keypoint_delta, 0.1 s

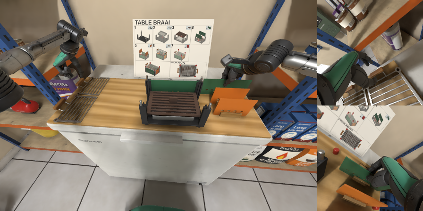R 291 317 441, 2 99 15, 9 -15 98, 0, tips 16 41 123, 24 52 126, 6 52 125, -9 40 61, -21 39 55. L -427 324 535, 4 100 -1, 99 -4 -9, 48, tips 15 -15 124, 24 -78 125, 7 -78 125, -10 -40 66, -21 -39 59. Base. Head 5 36. Camera 400, -1 72 69, 100 2 0

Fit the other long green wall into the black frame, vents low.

R498486499501500499501500499t510551457i490468480m497471478r499500497l500500499 L500500500495500500504500499t500500500i500500500m500500500r500500500l500500500 B500500500
